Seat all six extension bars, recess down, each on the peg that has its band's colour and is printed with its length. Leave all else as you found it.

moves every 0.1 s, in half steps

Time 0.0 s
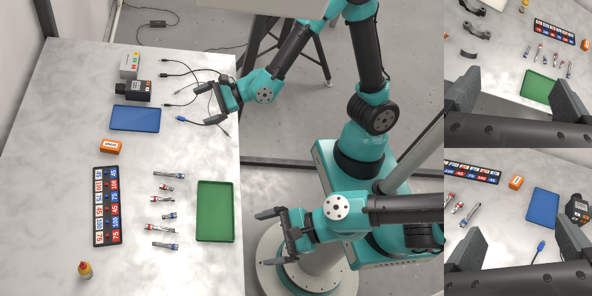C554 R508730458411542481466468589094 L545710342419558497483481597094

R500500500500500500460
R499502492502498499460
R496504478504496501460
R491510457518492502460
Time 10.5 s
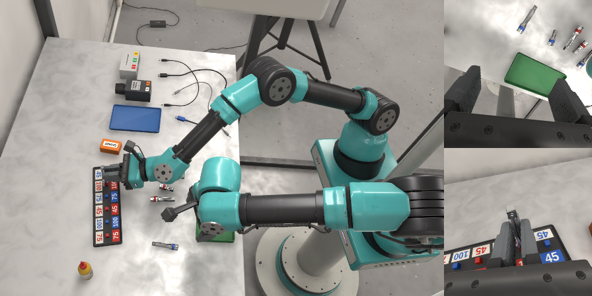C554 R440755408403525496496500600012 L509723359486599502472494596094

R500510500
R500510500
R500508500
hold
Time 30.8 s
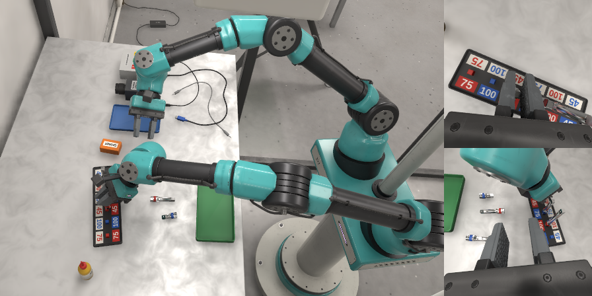C554 R468729424494553416404474491031 L442755385437572471458500591011

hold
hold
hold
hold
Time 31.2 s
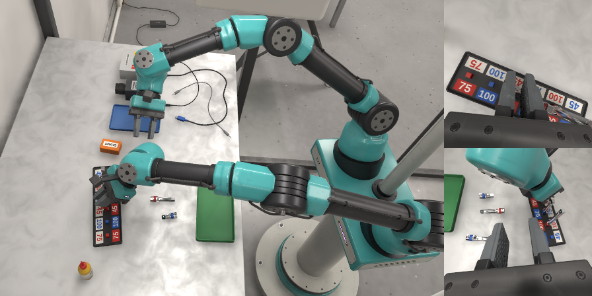C554 R468729424494553416404474491031 L441755385436571471458500591011

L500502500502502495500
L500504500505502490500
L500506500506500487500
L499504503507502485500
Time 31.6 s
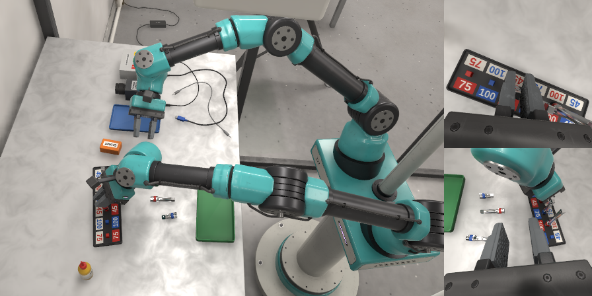C554 R468729424494553416404474491031 L441756385441576473459500591011

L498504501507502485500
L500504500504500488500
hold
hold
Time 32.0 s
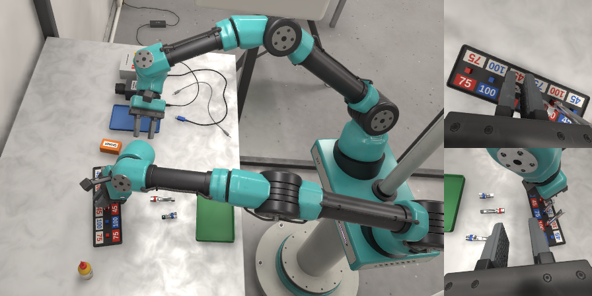C554 R468729424494553416404474491031 L441757385447582477460500591011

hold
L500500500502500499500
L502502499502498499500
hold
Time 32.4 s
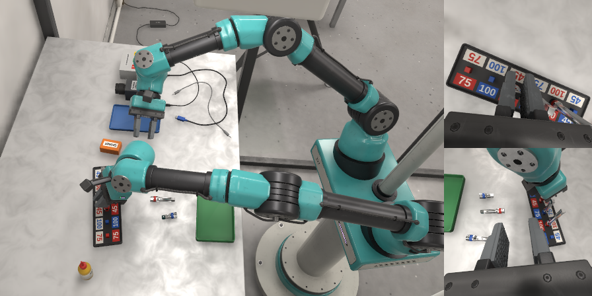C554 R468729424494553416404474491031 L441757385448582477459500591011

L500504500
L500506500
L500506500
L499504498
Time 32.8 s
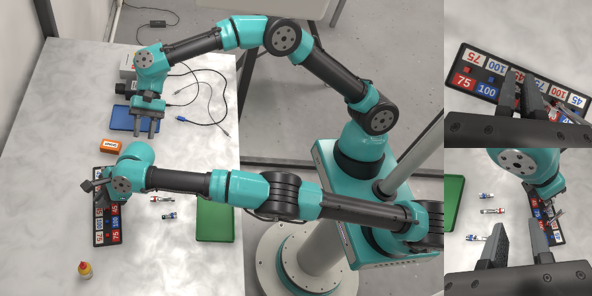C554 R468729424494553416404474491031 L441758385448582477459500591011

L500506500
L500504500
hold
hold
L500506500
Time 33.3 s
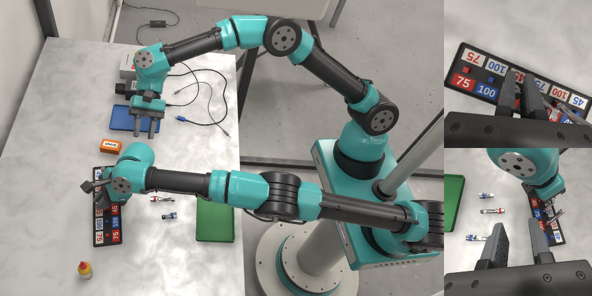C554 R468729424494553416404474491031 L441759385448582477459500591011

L500510500
L500510500
L500508500
hold
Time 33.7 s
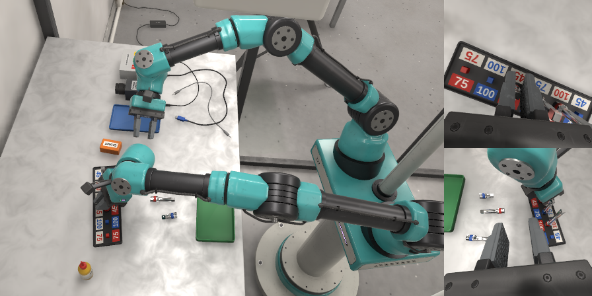C554 R468729424494553416404474491031 L441761385448582477459500591011

hold
L500504500500500500513
hold
hold
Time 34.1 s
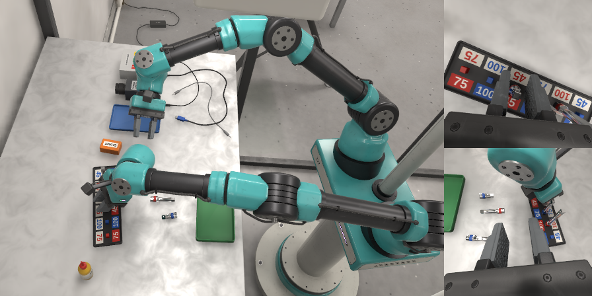C554 R468729424494553416404474491031 L441761385448582477459500591024

hold
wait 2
R514504497504498501500 L503494501
R529508492513494502500 L507486502
R540514488530488506500 L516468503500502500500
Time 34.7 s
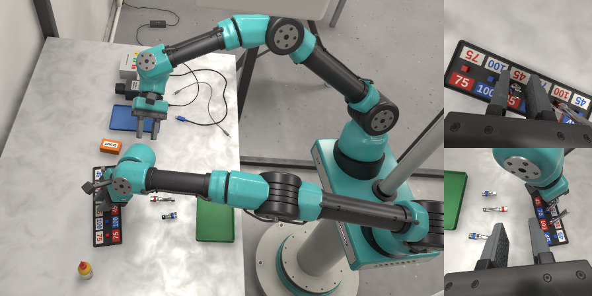C554 R470730424495556417404474489031 L442760385448582477459500591024

R544522486547480513500 L523454498499502498500
R539524479554474521500 L528450471501500496500
R533528473558470526500 L532458442500498494500
R528530471557468528500 L530466423500496494500
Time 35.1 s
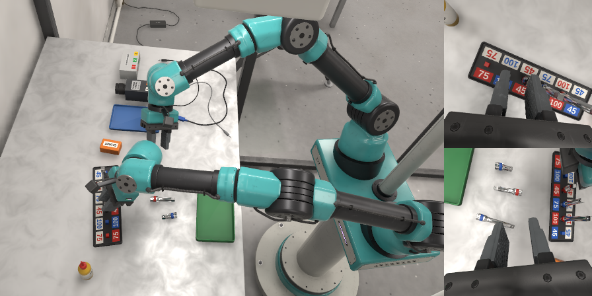C554 R479736419498583445412472461031 L448750379450583477459501591024

R526532467556462533500 L526474425500494494500
R523532464555456533500 L518484445501494496500
R522530460551454535500 L511490466
R522532456548446538500 L505496483
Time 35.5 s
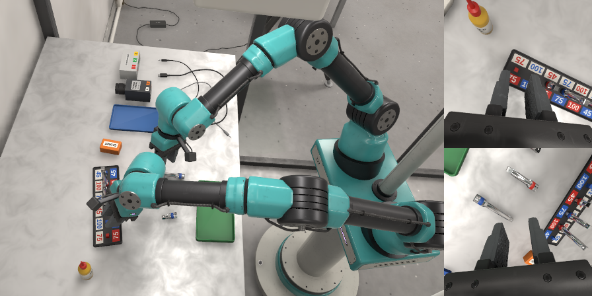C554 R485743412487597480437476426031 L452746366453585475456502590024

R522534454543440538500
R517536453538440535500 L500502500
R517538453533440533500
R512546462524444525500
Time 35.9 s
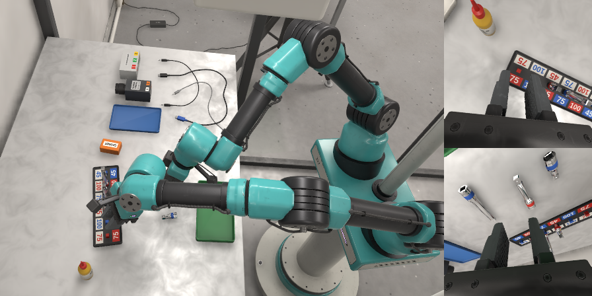C554 R489751402465594498483492402031 L452746366453585475456502590024

R504552471517452517500
R498544484508472510500
R496532495503488503500
R496514501
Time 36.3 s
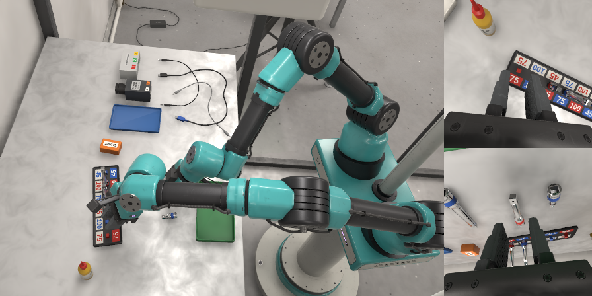C554 R489760398458591497506500400031 L452746366453585475456502590024

hold
hold
R498510501
R496522501500502500500
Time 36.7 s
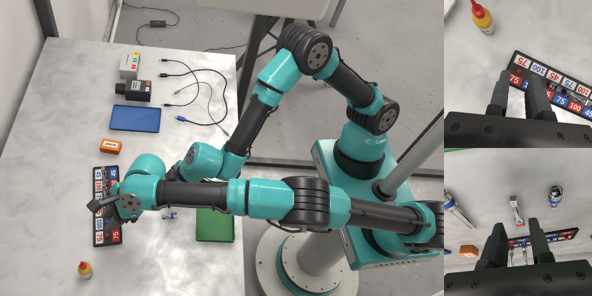C554 R489760398458591497507500400031 L452746366453585475456502590024

R492534501
R491536499
R494530500
R496520499
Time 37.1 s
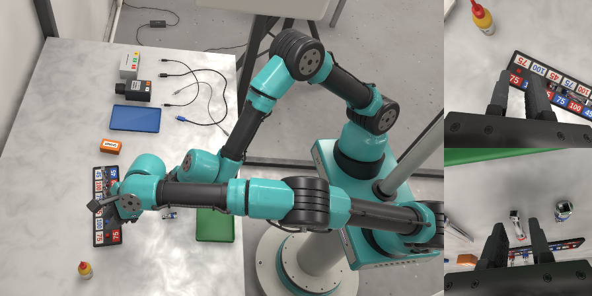C554 R487768398458591498506500400031 L452746366453585475456502590024

R496510501
R498504501
R500502500
R500502500500500500470
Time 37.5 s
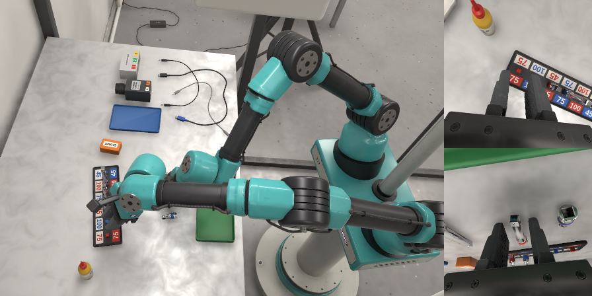C554 R486770398458591498506500400031 L452746366453585475456502590024

hold
R500500500
hold
hold
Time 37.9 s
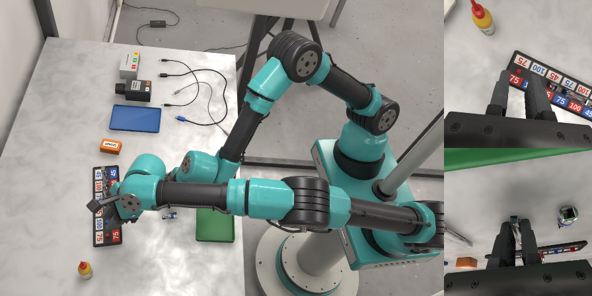C554 R486770398458591498506500400012 L452746366453585475456502590024

hold
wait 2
R500492500 L505500496499500498500
R499484498497502499500 L514500493501500496500
R499464496486512497500 L534498481502502495500
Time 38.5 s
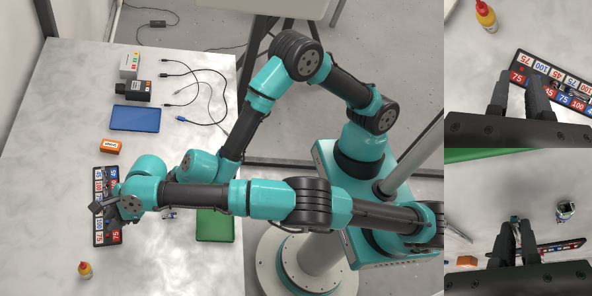C554 R486768398459591496504498400012 L454746364455586475456503590024

R497450492473522495500 L554496472502504493500
R489452483455536488500 L573492461504504492500
R480466473443546482500 L584496457505504492500
R474472465438550482500 L585494452506504494500
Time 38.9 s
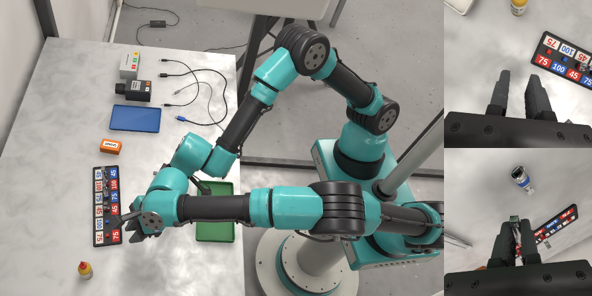C554 R483758393463589474474464411012 L471745356458588479459502591024

R472478463438552482500 L586494454507504495500
R469482460437556484500 L587494454509502495500
R467484461437558484500 L586494454507500495500
R465486462439560484500 L583494453508500497500
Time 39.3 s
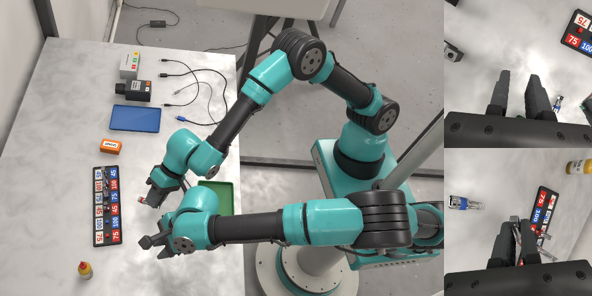C554 R476754384457575451437435456012 L490744345460590484460499592024

R463486462438562482500 L578494457508498499500
R461486463438564482500 L559496468504498499500
R459488464438564482500 L536498481501498497500
R459490464438562482500 L516500490
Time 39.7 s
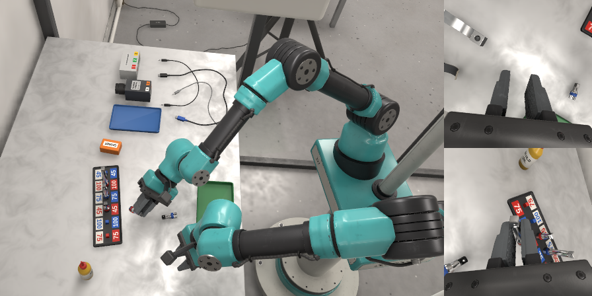C554 R467751376440557444423440522012 L501743339461591486459496591024

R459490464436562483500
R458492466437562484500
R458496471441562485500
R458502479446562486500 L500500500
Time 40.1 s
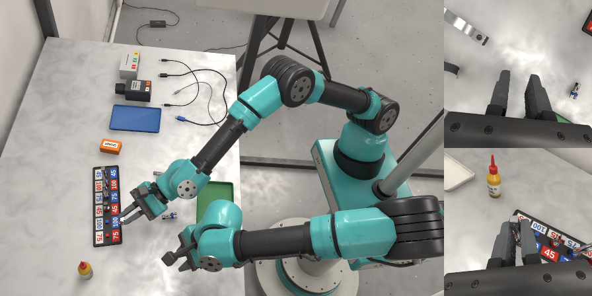C554 R458750369421541454442473577012 L501743339462591486459496591024

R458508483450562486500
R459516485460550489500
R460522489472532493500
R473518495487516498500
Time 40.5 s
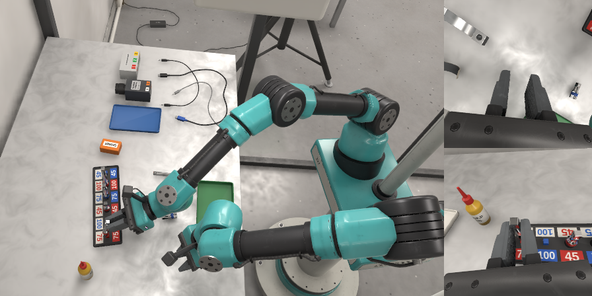C554 R450753367412537471468499595012 L501743339462591486459496591024

R487508498
R496502499
hold
hold
hold
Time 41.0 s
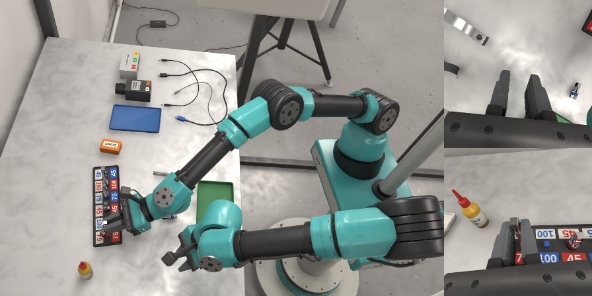C554 R448755366411536472470500595012 L501743339462591486459496591024

R500500500501500496500
R500502500502500493500
R501502502504500488500
R503502501505500485500
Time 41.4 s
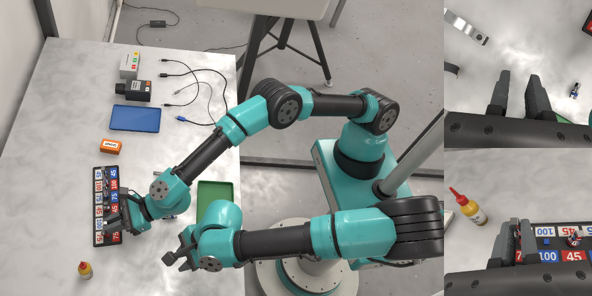C554 R448755367413542473470500596012 L501743339462591486459496591024

R502500499505500483500
R501500497505498483500
R500498500503498486500
R500498500501498491500
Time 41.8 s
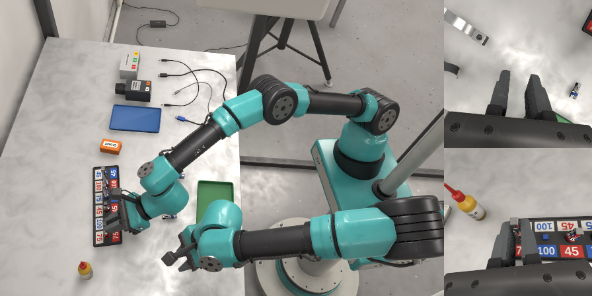C554 R448755366419552474470500595012 L501743339462591486459496591024

hold
R501500502
hold
hold
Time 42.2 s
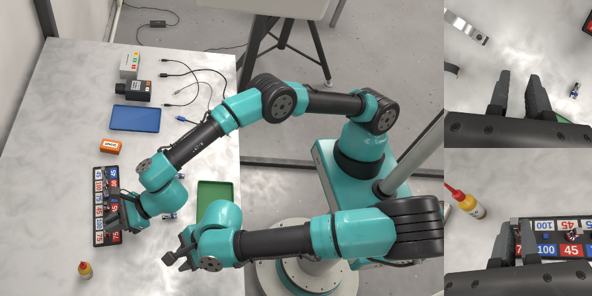C554 R449755366420554474470501595012 L501743339462591486459496591024

hold
R499498498
R499500498
R500502500
R500506500
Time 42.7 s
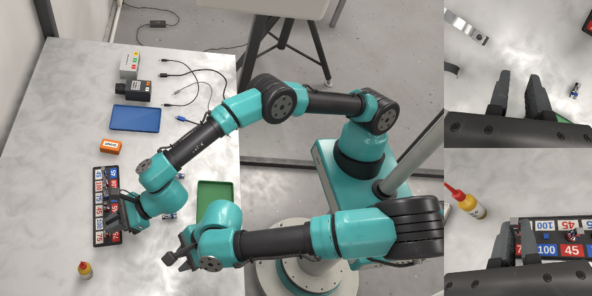C554 R449755366420554474470501595012 L501743339462591486459496591024

R500506500
R500506500
R500504500
R500504500
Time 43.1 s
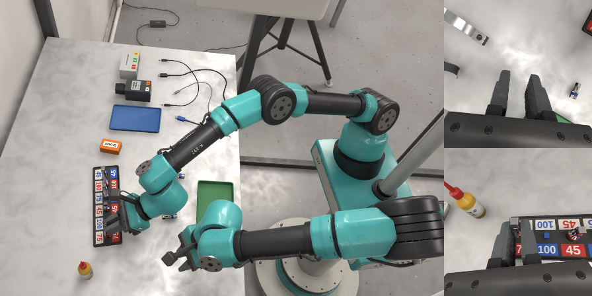C554 R449756366420554474470501595012 L501743339462591486459496591024

hold
hold
hold
R500504500
R500510500
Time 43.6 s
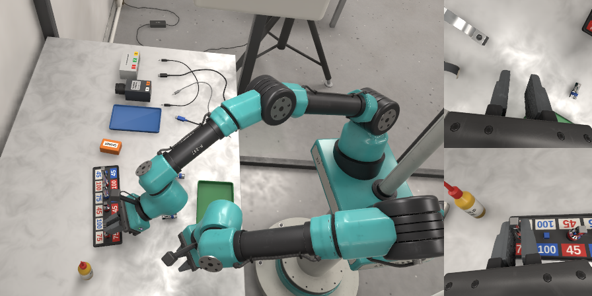C554 R449757366420554474470501595012 L501743339462591486459496591024

R500510500
R500508500
hold
hold
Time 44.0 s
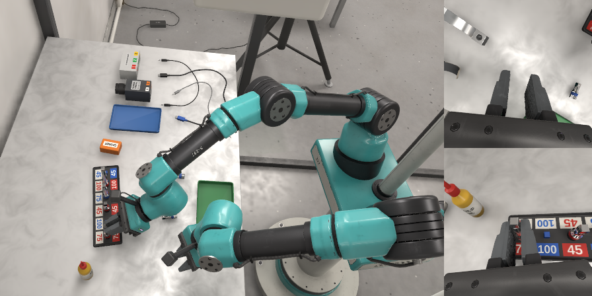C554 R449758366420553474470501595012 L501743339462591486459496591024

R500502500500500500513
hold
R500502500
hold
hold
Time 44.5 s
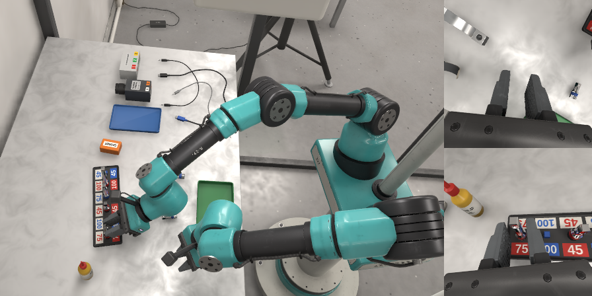C554 R449759366420553474470501595025 L501743339462591486459496591024

hold
R505494502 L500500500500500500506
R511486507 L499500503
R524470515503502497500 L500502511499502498500
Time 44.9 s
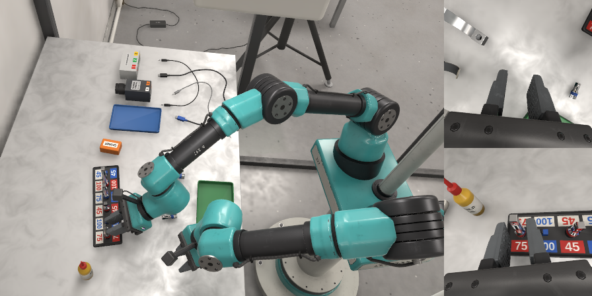C554 R450757367420554474470501595025 L501743339462591486459497591030

R534456530504506492500 L499506526501506497500
R534446554505514485500 L497510552501510497500
R527444575507524478506 L495514574501512496500
R524442589508528474500 L493518587501514496500
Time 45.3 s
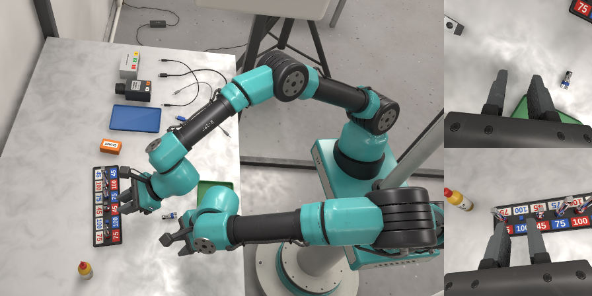C554 R457745380424564487483500598030 L500745352463593490466497594030

R520446591507526472500 L493518587501514496500
R521444594504526469500 L495518593500514494500
R524446589500524466500 L495518591500514494500
R527446588496520465500 L494522589501514496500
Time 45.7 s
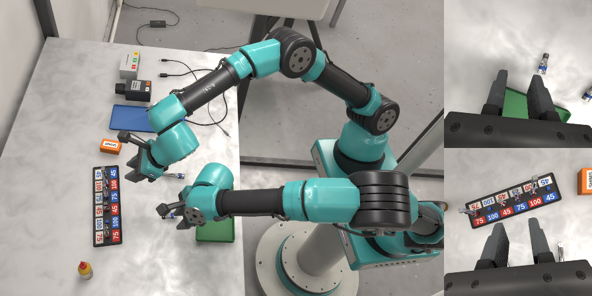C554 R463733400440580500501500600031 L499750372466594493476498597030

R533446586493516462500 L493530586499514496500
R543448578493512462500 L493540562498510494500
R547454566492506467500 L492548537500504494500
R538466546494504479500 L495538517501502496500
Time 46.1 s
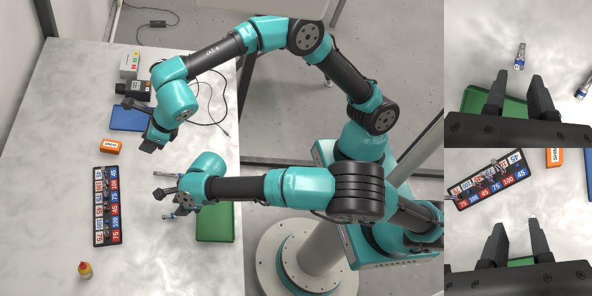C554 R471723414460592499508504600031 L497757384469595494482500598030

R524478530498502488500 L498524505
R511490513
R502498506 L500502500
hold
hold
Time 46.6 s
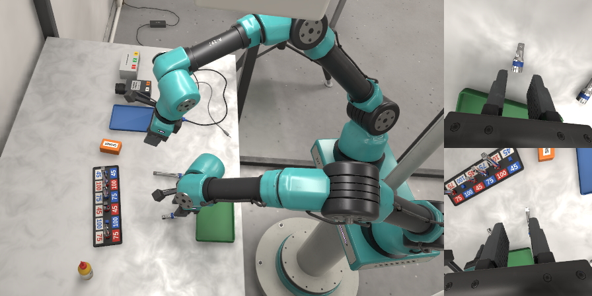C554 R474720418465594499509505599031 L497760385470595495483500599030

L497512499
L495524498
L493534498
L493538498
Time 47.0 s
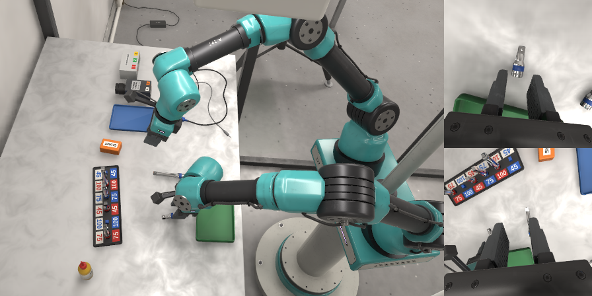C554 R474720418465594499509505599031 L496764384470595495483500599030

L496534499
L497520499
L500512500
L500506500
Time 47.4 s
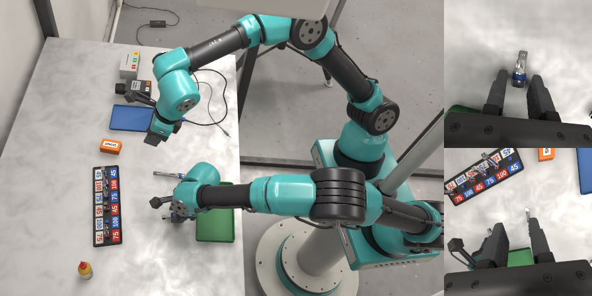C554 R474720418465594499509505599031 L495770384470595495483500598030

hold
hold
L500500500502500499470
hold
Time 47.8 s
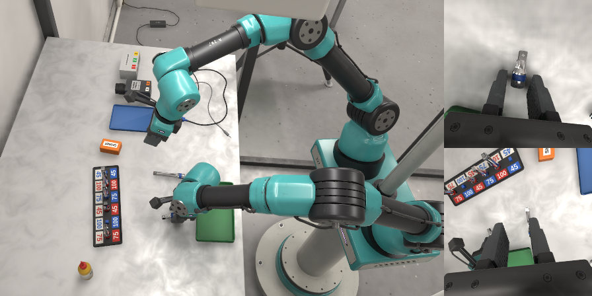C554 R474720418465594499509505599031 L495771384470595495483500599029

hold
hold
hold
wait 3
L500494500
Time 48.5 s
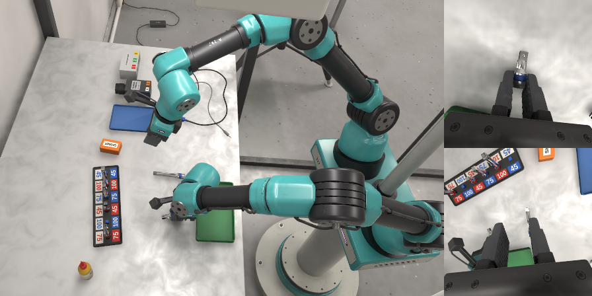C554 R474720418465594499509505599031 L495771384470595495483499598016

L500484500498500501500
L499466498489498506500
L497454497479498514500
L497450499470498522500
